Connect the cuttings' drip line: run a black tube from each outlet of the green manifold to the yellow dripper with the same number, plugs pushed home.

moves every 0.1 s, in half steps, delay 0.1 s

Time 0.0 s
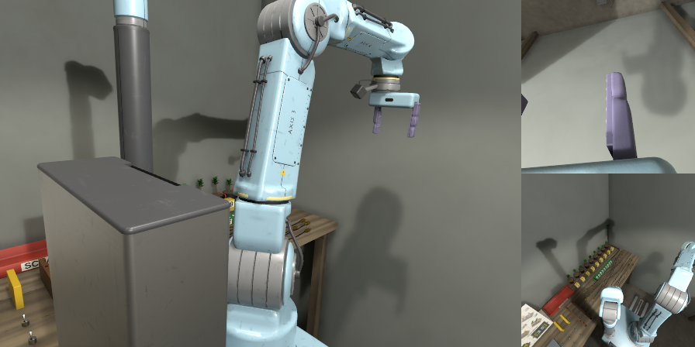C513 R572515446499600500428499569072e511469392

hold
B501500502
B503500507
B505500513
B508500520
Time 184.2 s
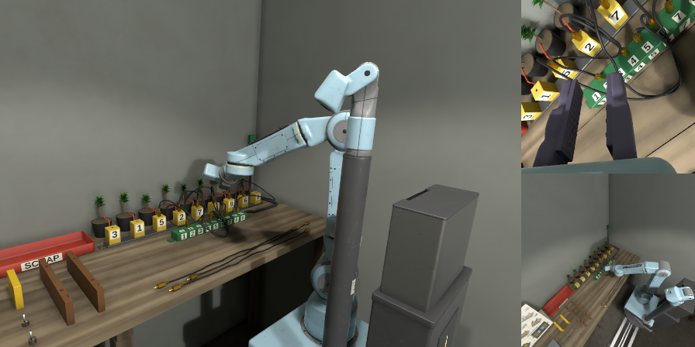C513 R463574512458560568590538522022e556514450

R465524398443510519500
R465524398445510515503
R465522398446512513500
R465522398443516509500
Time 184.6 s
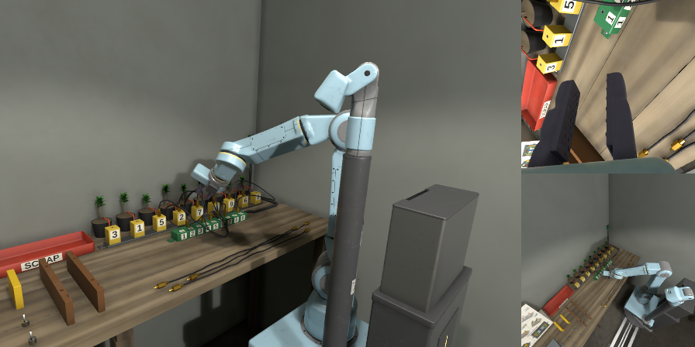C513 R456579489454578543585552496025e555514450

R466520397441518506500
R469522400443516502500
R468530403443516502500
R472542413444518499500
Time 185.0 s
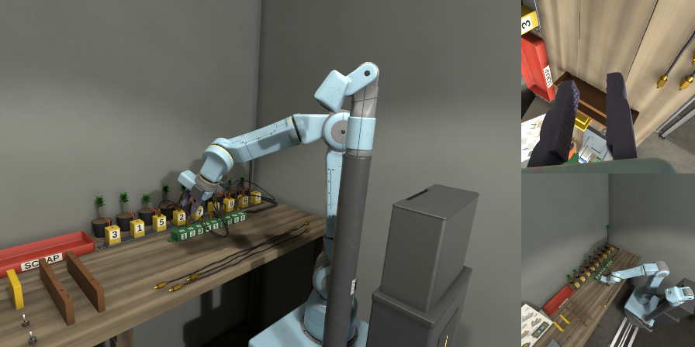C513 R449584467456589512581545464025e549515451

R479554423446520495500
R482570430446520491500
R487580441446518488500
R488588447451518488500
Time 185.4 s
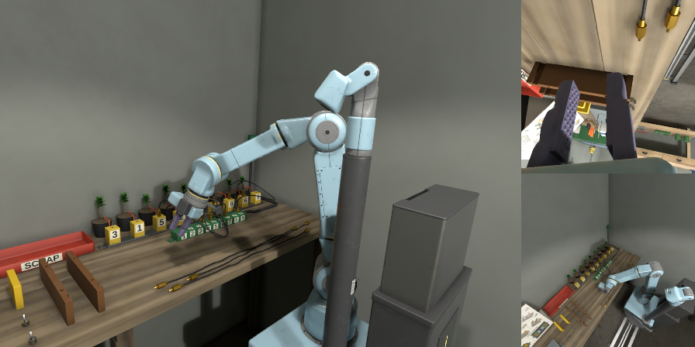C513 R445598451462590481576519439025e538516454

R491590451457516490500e432518517
R492580457471510493500
R493566468488504496500
R496540483
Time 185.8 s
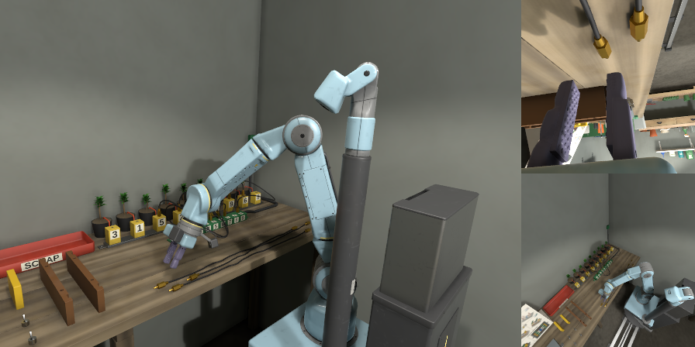C513 R444616442465587464572500431025e525520457

R500516493
R501502497
hold
hold
R495508496
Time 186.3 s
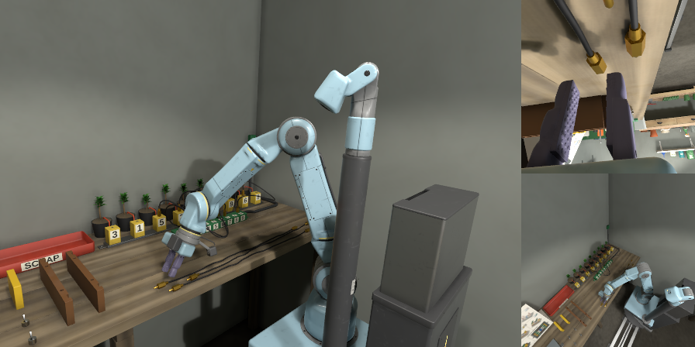C513 R443618440465587464572501430025e523520457

R486518490499498498500
R482524488
R486522490500498500500
R490520492
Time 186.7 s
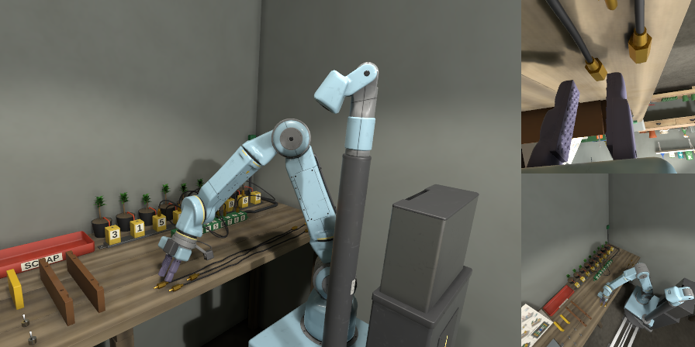C513 R441621438466587464573500431025e518523457

R492518496
R496512501
R498506501
hold
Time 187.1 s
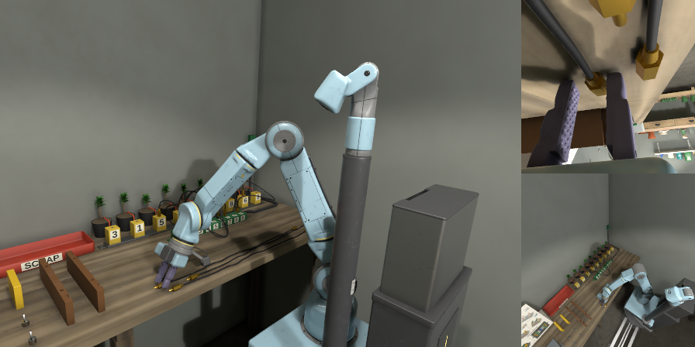C513 R439625438466587464573500432025e515524458

R500500500500500500475
hold
hold
hold
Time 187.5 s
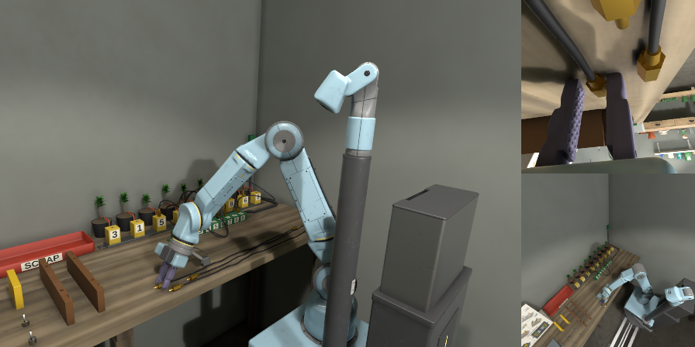C513 R439625438466587464573500432014e515524458

hold
hold
hold
hold
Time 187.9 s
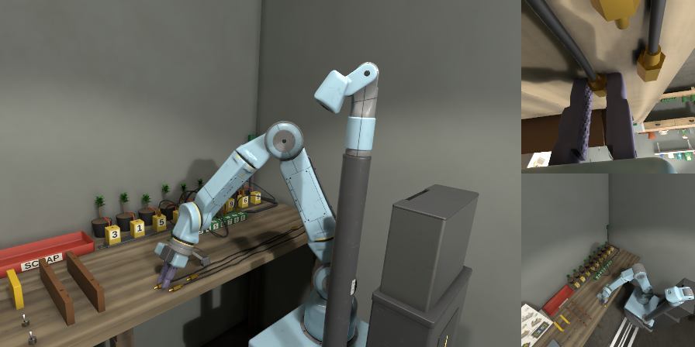C513 R439625438466587464573500432013e515524458

R495476506504498499500
R487454516511496498500
R474452530522494493500
R461458546531492489500
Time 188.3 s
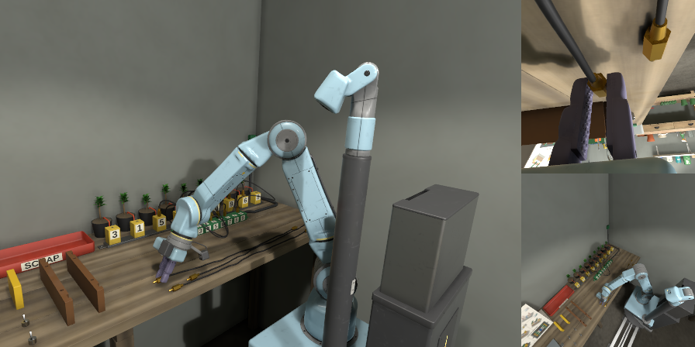C513 R437618440468589468574503433013e518523455

R455458555537490487500
R451456560540488485500
R448456562541486482500
R446456563539486483500
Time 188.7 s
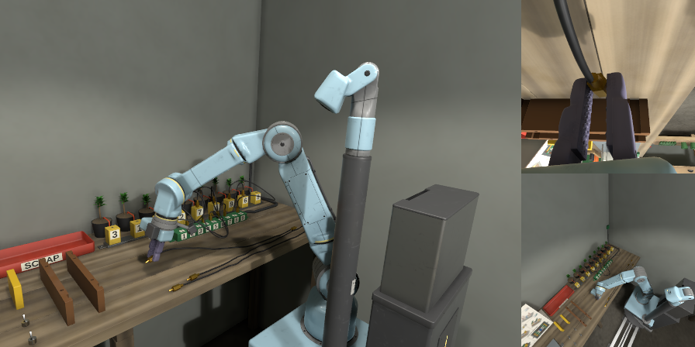C513 R427609452479597492580513442013e510526451

R447460565539486483500
R446466566540486480500e433542483
R443478565539486479500e424552481
R441486566540486477500
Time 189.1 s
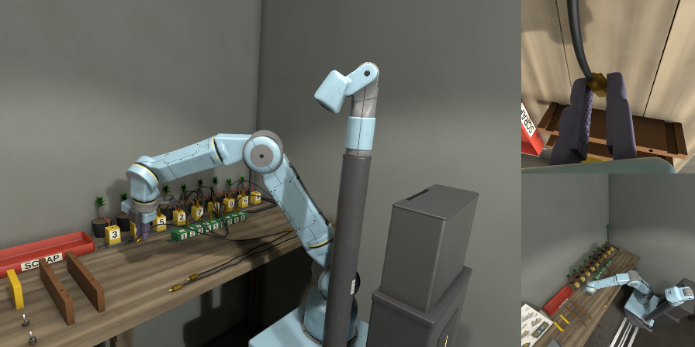C513 R415600466492598520588516455013e496535447

R440494572543486478500
R442500571543486478500
R439504570543488478500
R436504570544488480500
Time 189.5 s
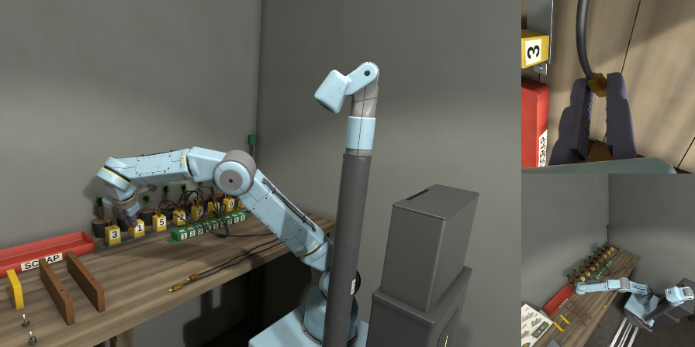C513 R401599482504587550594514469013e478553446

R447502560538490484500
R459502547530492487500
R466500540525494488500
R468502539523494487500
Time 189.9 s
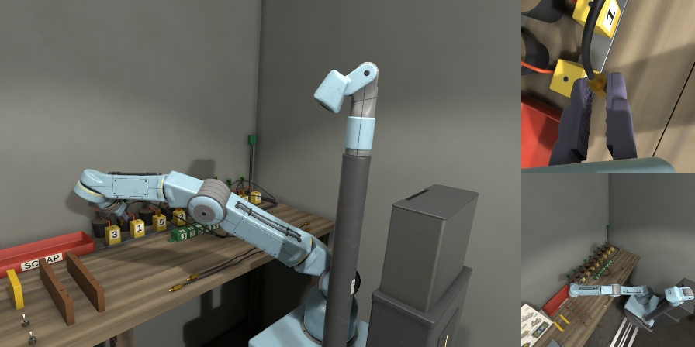C513 R390599494508570571597510478013e465572448

R480508552526496482500
R494508569531496479500
R503512573525498483500
R508510562
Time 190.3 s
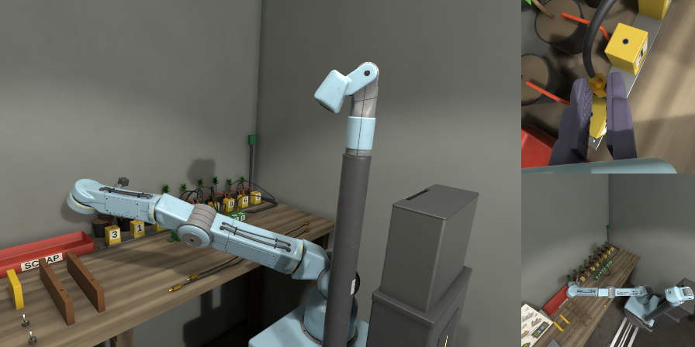C513 R387601506514553584598501483013e460588455

R507506539502498499500
hold
R499500498500500500500
R500502500
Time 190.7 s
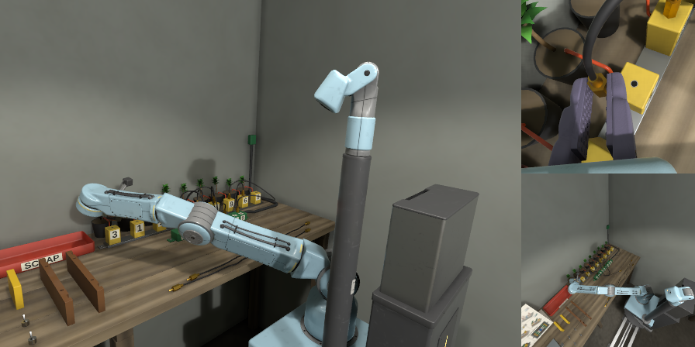C513 R388602513514551585599500483013e460586456

hold
hold
hold
hold
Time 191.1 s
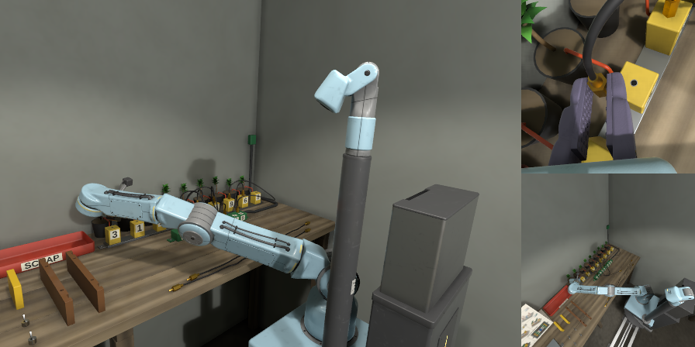C513 R388602513515551585599500483013e460586456

R514500503
R527504504502500499500
R533504502
R524510503
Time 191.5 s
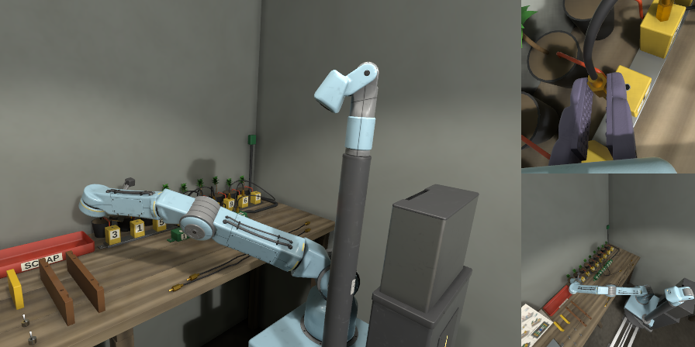C513 R392603514515550585599500483013e464575451

R517510500
R507514500
R503516501
R500520500498500501500
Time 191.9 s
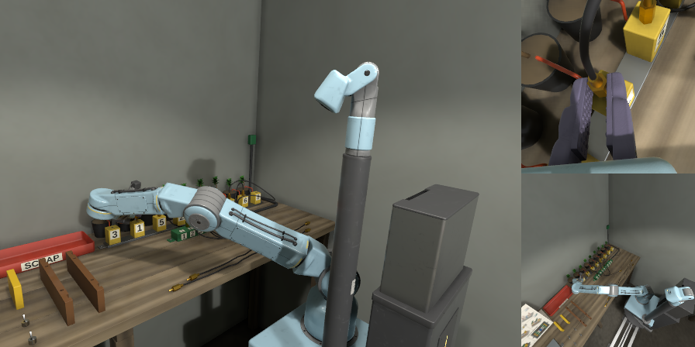C513 R395605514515550585599500483013e466572450

R500524500
R500534500496500501500
R498538501494500499500
R498542501
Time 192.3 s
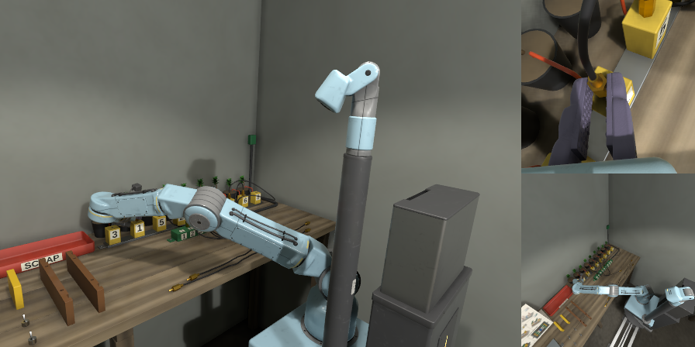C513 R395607514514550586599502483013e466572449

R498540501
hold
hold
R500516500495500496500
R500502500498500497500
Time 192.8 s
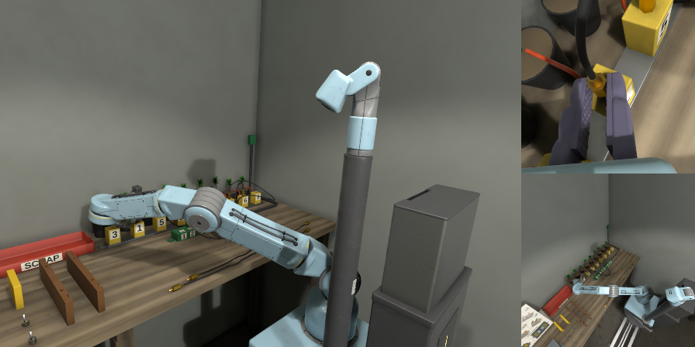C513 R395608514514549586599501483013e465572449

R500498500
R500496500
hold
hold
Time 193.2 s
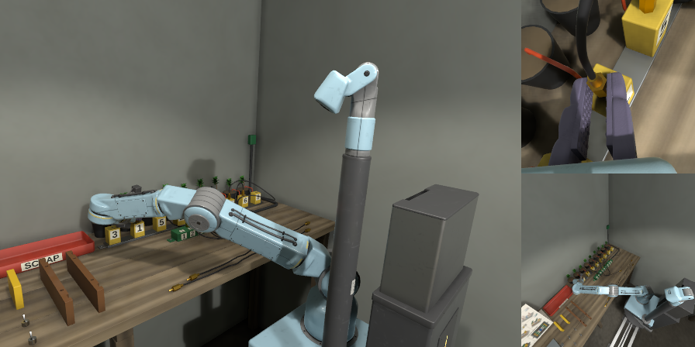C513 R395608514515550585599500483013e466572449

R500498500
R500500500500500500511
hold
hold
hold
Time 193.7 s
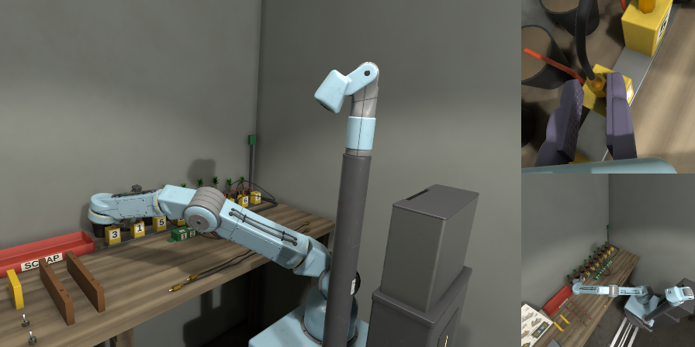C513 R395608514515550585599500483024e466572449

R499498496
R499480477
R498456458
R501424451501502502500
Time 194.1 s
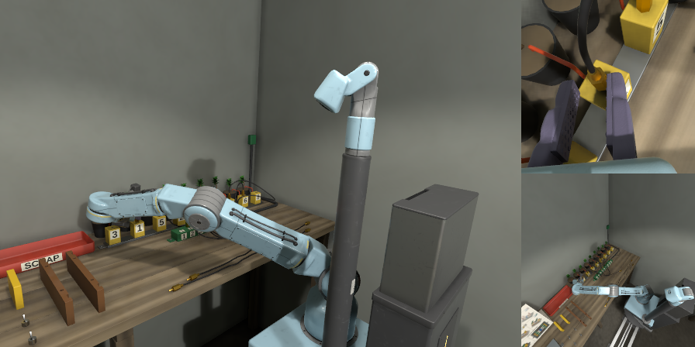C513 R395603509514550585599500483024e466570447

R506402455502506506500
R519390460500512514500
R535392469500520524500
R556408469500532536500
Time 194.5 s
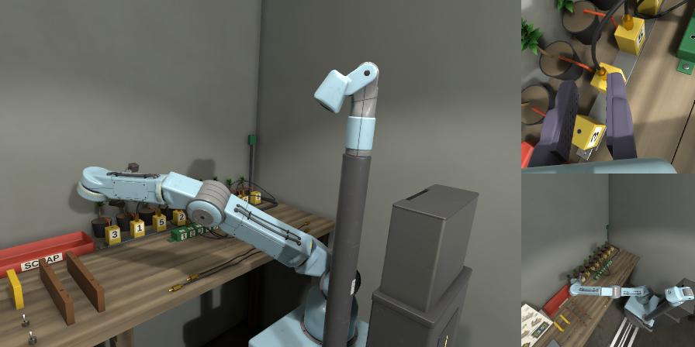C513 R399581501516552584596511475024e470563444

R575428464504542548500
R585460464505550554500
R588488467505554557500
R590500465505556557500
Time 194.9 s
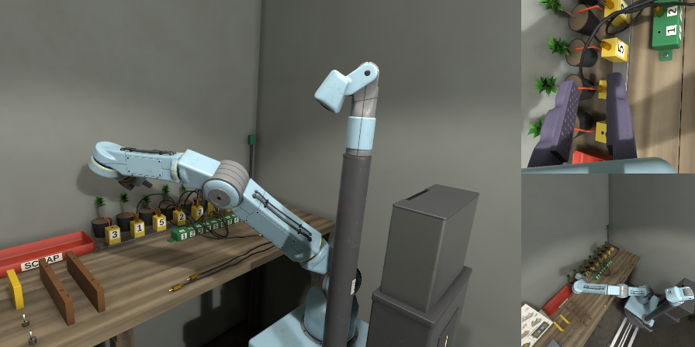C513 R417570493524558578570546445024e484547436

R590502468505556557500
R587506479507560556500
R584508492507560553500
R580514508510562551500
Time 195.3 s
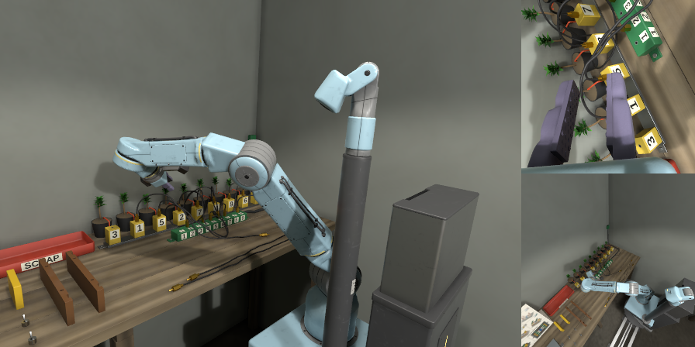C513 R436571489530566569516567428024e499534433

R580516525512564550500
R575520543511566548500
R574520552511566545500
R573522557515568543500
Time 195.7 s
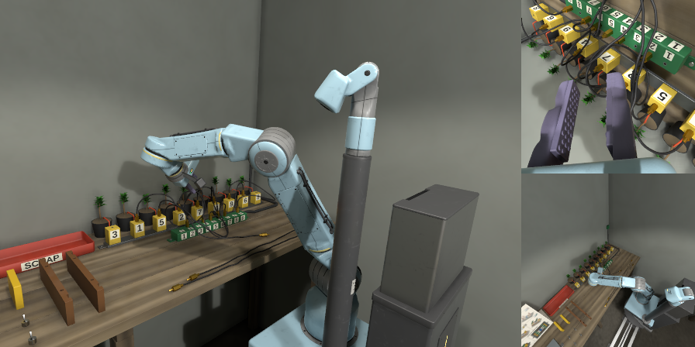C513 R452575497536573558457568441024e509527437

R571520555515568540500
R571520558517568539500e518490516
R573520557517570536500
R570520554518570534500
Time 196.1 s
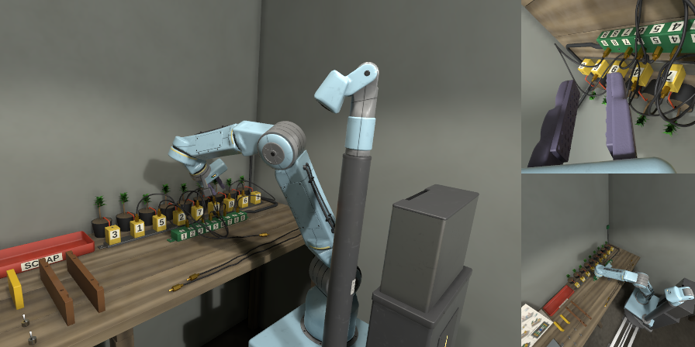C513 R468579510541578547417553482024e514525441

R570522557519572531500
R564528548517572529500
R562538542519574528500
R559550533521572524500
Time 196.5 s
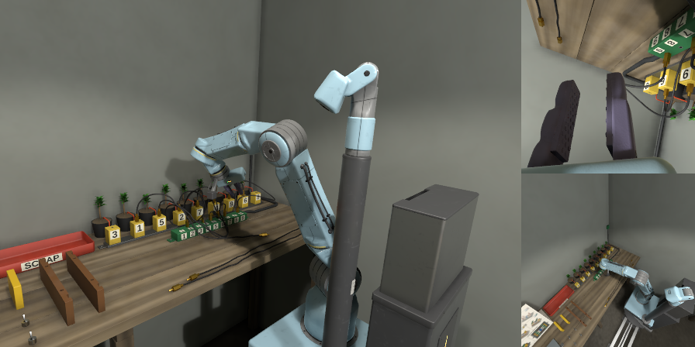C513 R483586521545583534413531538024e514524446

R552560527522572521500
R547570519522574519500e453524505
R545576516521574517500e444530507
R542584512520568515500
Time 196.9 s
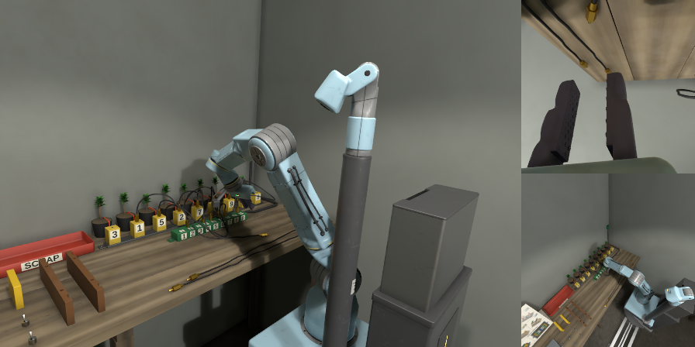C513 R493601526548585521445510583024e504529448

R545584513516554513500
R539574512510532508500
R528552510
R515530504
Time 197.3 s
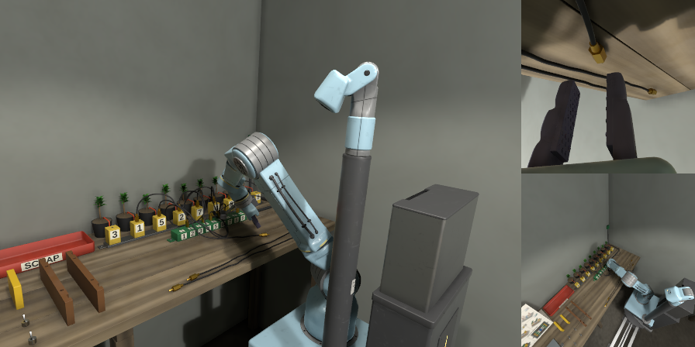C513 R502617529548586516469500595024e496535451

R504510502500500500500
R500500500
hold
R502500499
R511510502
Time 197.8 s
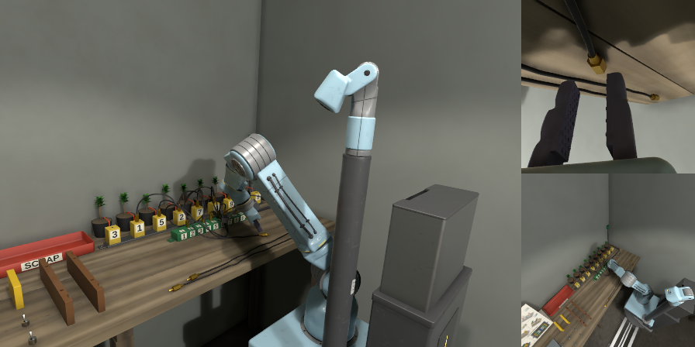C513 R502618529548586515469500595024e496535452

R519522504500502500500
R519524504500504500500
R516520502
R510518500
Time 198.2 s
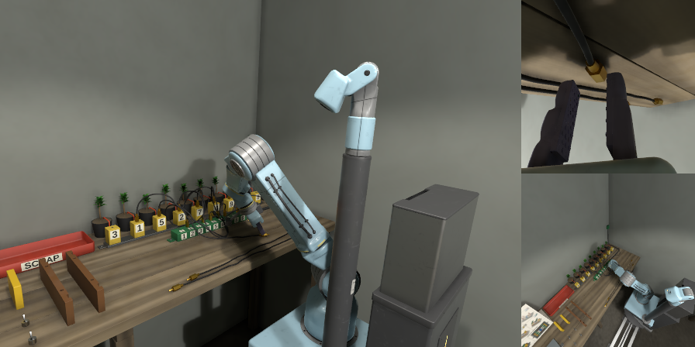C513 R506622530548586515470500596024e494536454

R504516499
R502510499
hold
hold
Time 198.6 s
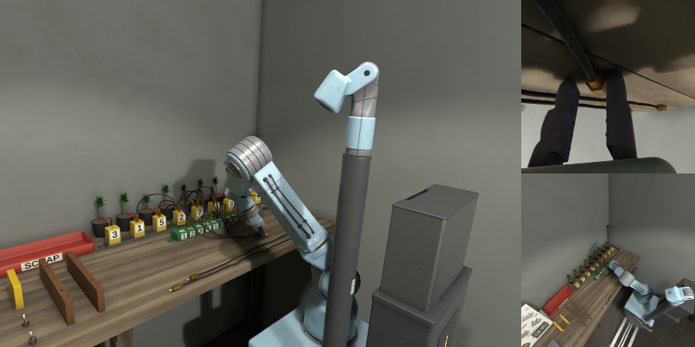C513 R507625530548586515471500596024e493537454

R500500500498500501476
hold
hold
hold
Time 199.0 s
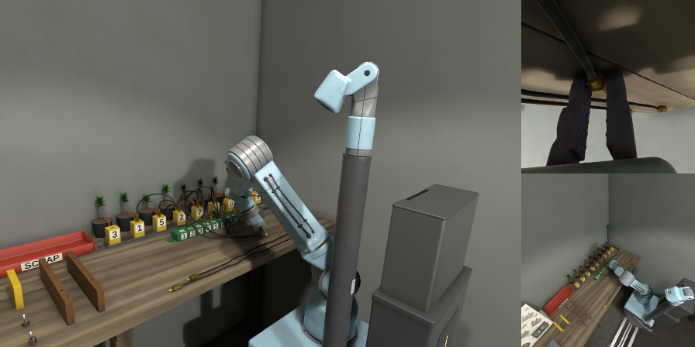C513 R507625530548587514470501596014e494537455

hold
hold
hold
hold
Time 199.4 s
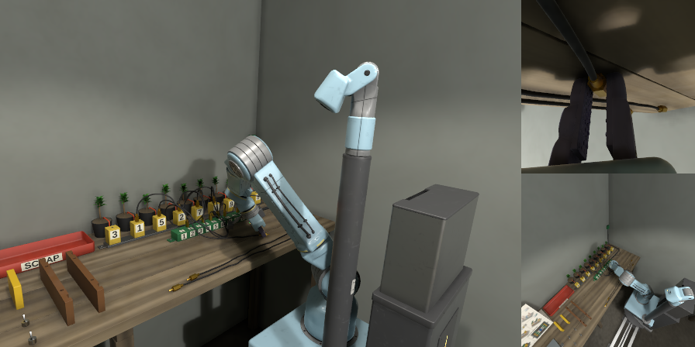C513 R507625530548587514471501596013e494537455

R496470498501500502500
R489438498504502507500
R475416495506504515500
R461404493509506523500
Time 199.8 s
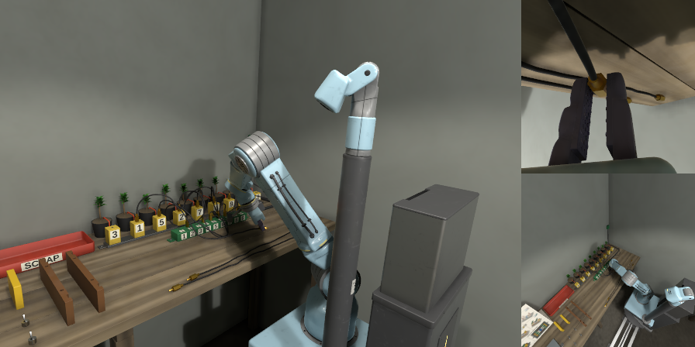C513 R504614529543589516472497596013e501531451

R456394491511508527500
R450394490510508529500
R442398486511510534500
R434408482511510538500
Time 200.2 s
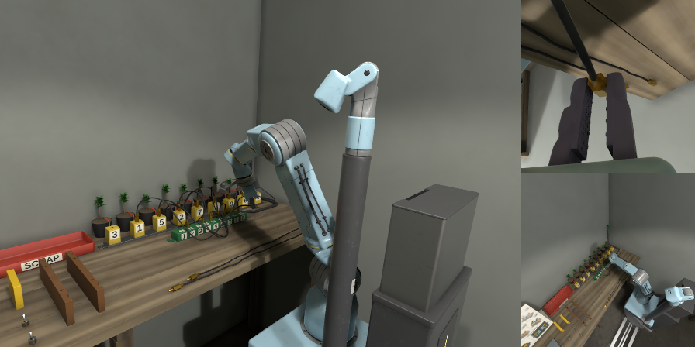C513 R493590527523595521481484597013e518522446

R422432473509512542500
R415458468509512545500
R409478465510512547500
R408492464507512546500
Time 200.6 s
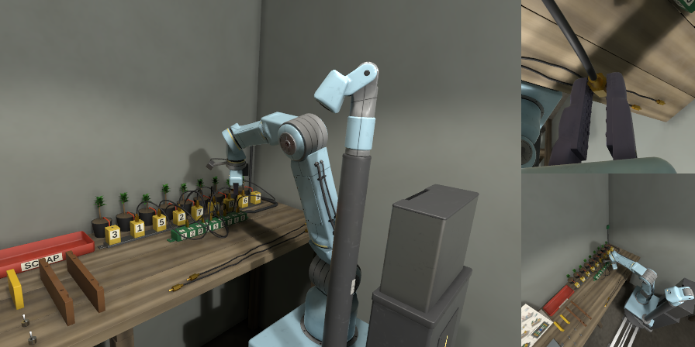C513 R475579520493596526497473596013e527519441

R404500466505512547500
R405500470504510548500
R405498475501510548500
R403500479499510549500
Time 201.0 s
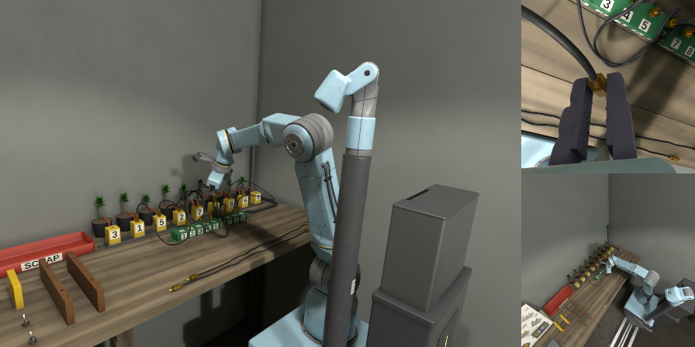C513 R455579513463588530515474595013e528519438

R407508484499508549500
R420516489497506546500
R446520495498506536500
R471522500498504526500
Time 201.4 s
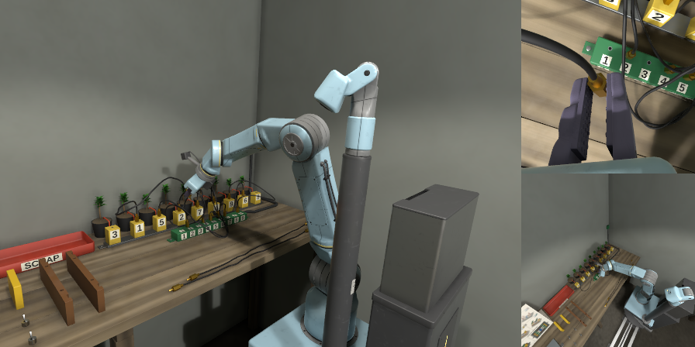C513 R438582510439573530527484595013e526519441

R482524502498502518500
R483526504497502517500
R484524501498502518500
R488522503498502516500
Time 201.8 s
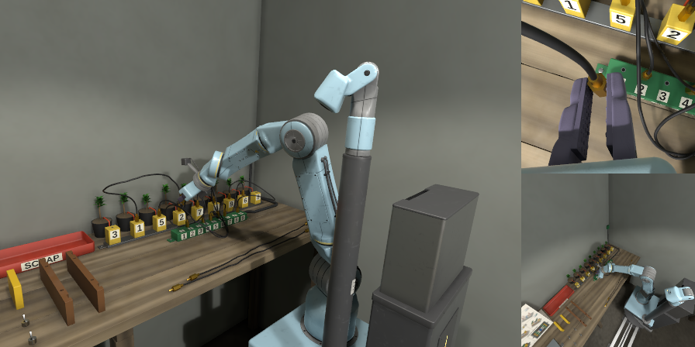C513 R434587510429564530531490594013e528519449

R492522503498500511500
R494522502497500509500
R494520502498500511500
R492520503498500511500
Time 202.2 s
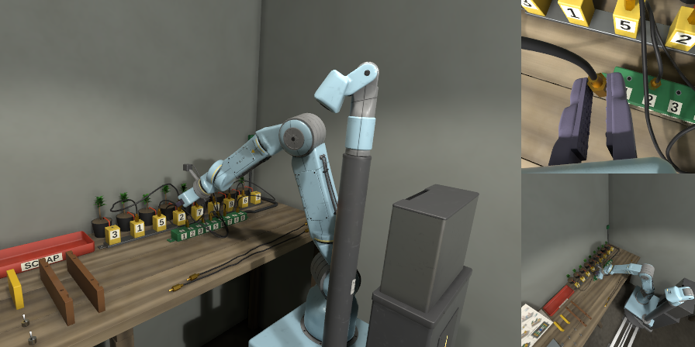C513 R432591510424558529532494595013e526519452

R492520503498502511500
R492518503498502511500
R492518503498502511500
R490528507500500510500
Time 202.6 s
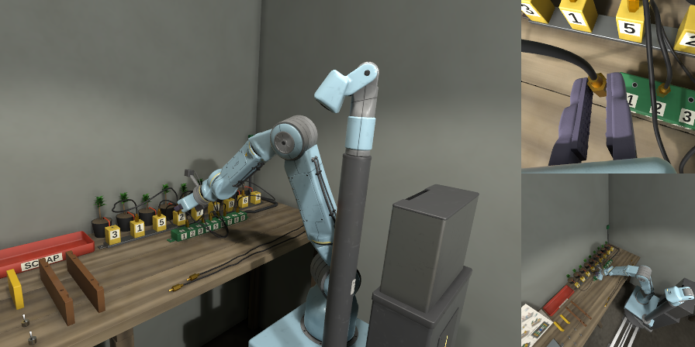C513 R431596511420553529534499594013e520521450

R487542506
R489538505499500503500
hold
R500502500
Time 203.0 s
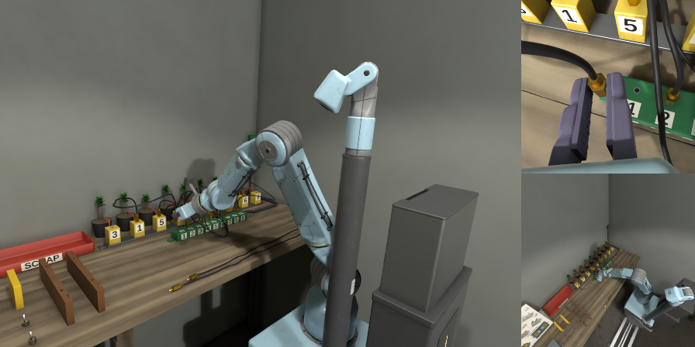C513 R429602512419550529534500594013e511525449

hold
hold
hold
hold
